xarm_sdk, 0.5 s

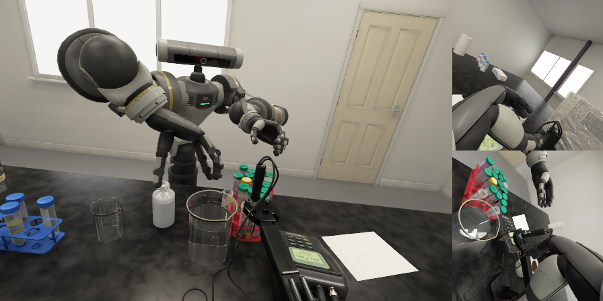R 698 -434 289, 41 -11 -91, 26 97 0, 80, tips 13 -8 104, 17 83 106, 3 86 106, -10 86 102, -24 85 87. L 689 -215 312, 53 -82 -21, -84 -53 -7, 35, tips 12 -16 104, 18 -63 106, 3 -63 105, -11 -64 102, -23 -65 92. Camera 974 -623 475, -66 66 -37, 67 73 10
right.set_servo_cartesian([698.4, -433.6, 288.8, 179.9, 25.1, 165.0])
right.set_gripper_position(845)
right.move_thumb(13.0, -8.2, 103.9)
right.move_index(17.4, 82.6, 106.2)
right.move_middle(3.2, 86.4, 105.5)
right.move_ring(-10.5, 86.5, 102.5)
right.move_little(-23.6, 85.0, 87.4)
left.set_servo_cartesian([689.0, -215.0, 311.7, -161.4, -77.3, -76.1])
left.set_gripper_position(364)
left.move_thumb(12.3, -16.0, 104.5)
left.move_index(18.0, -63.0, 105.6)
left.move_middle(3.5, -63.1, 105.5)
left.move_ring(-10.7, -63.6, 102.4)
left.move_little(-23.0, -65.2, 92.0)

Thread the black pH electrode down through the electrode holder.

right.set_servo_cartesian([698.6, -433.8, 289.1, 179.8, 25.1, 165.0])
right.set_gripper_position(850)
right.move_thumb(13.0, -8.5, 104.4)
right.move_index(17.6, 86.1, 104.9)
right.move_middle(3.2, 86.6, 105.5)
right.move_ring(-10.4, 86.6, 102.5)
right.move_little(-23.0, 85.8, 86.8)
left.set_servo_cartesian([681.2, -202.9, 320.9, -161.2, -77.4, -76.2])
left.set_gripper_position(503)
left.move_thumb(12.2, -9.0, 104.5)
left.move_index(18.0, -69.0, 105.6)
left.move_middle(3.5, -69.2, 105.5)
left.move_ring(-10.7, -69.6, 102.4)
left.move_little(-23.0, -72.2, 92.0)
